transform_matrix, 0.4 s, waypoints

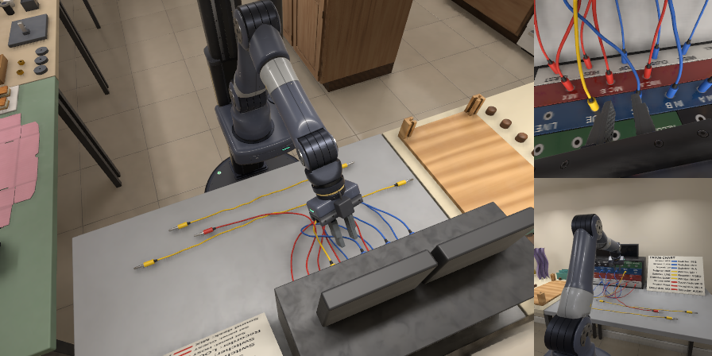R 675 31 185, 57 11 -82, -19 98 0, 26. Base. Camera 927 -212 886, -56 16 -82, 36 93 -6
matrix: -0.801 -0.190 0.568 0.675 -0.156 0.982 0.110 0.031 -0.578 -0.001 -0.816 0.185; gripper: 0.026
base: 0.000 0.000 0.000

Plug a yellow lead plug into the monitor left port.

matrix: -0.662 -0.590 0.463 0.609 -0.481 0.808 0.341 0.141 -0.575 0.004 -0.818 0.164
